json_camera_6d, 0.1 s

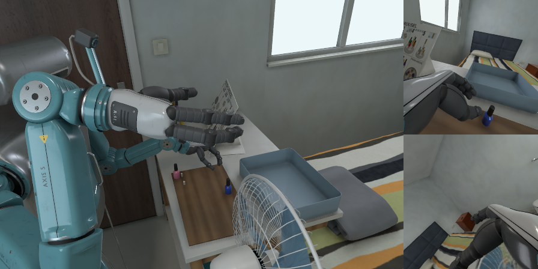R 12 -40 398, 85 -14 51, 51 46 -73, 96, tips 15 -12 123, 21 106 124, 4 106 125. L 57 125 1151, 61 78 -17, -68 40 -61, 28, tips 15 -26 125, 23 -68 126, 6 -68 126. Base. Camera 805, -5 -86 -50
{"right": {"position": [0.012, -0.040, 0.398], "rotation": [0.134, -0.878, -0.460, 0.508, 0.460, -0.729], "gripper": 0.096, "thumb": [0.015, -0.012, 0.123], "index": [0.021, 0.106, 0.124], "middle": [0.004, 0.106, 0.125]}, "left": {"position": [0.057, 0.125, 1.151], "rotation": [0.411, -0.487, -0.771, -0.680, 0.400, -0.615], "gripper": 0.028, "thumb": [0.015, -0.026, 0.125], "index": [0.023, -0.068, 0.126], "middle": [0.006, -0.068, 0.126]}, "base": [0.000, 0.000, 0.000]}

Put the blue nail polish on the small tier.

{"right": {"position": [0.012, -0.041, 0.398], "rotation": [0.134, -0.878, -0.460, 0.508, 0.459, -0.728], "gripper": 0.096, "thumb": [0.015, -0.012, 0.123], "index": [0.021, 0.106, 0.124], "middle": [0.004, 0.106, 0.125]}, "left": {"position": [0.059, 0.130, 1.149], "rotation": [0.409, -0.489, -0.770, -0.683, 0.395, -0.614], "gripper": 0.028, "thumb": [0.015, -0.025, 0.125], "index": [0.023, -0.068, 0.126], "middle": [0.006, -0.068, 0.126]}, "base": [0.000, 0.000, 0.000]}
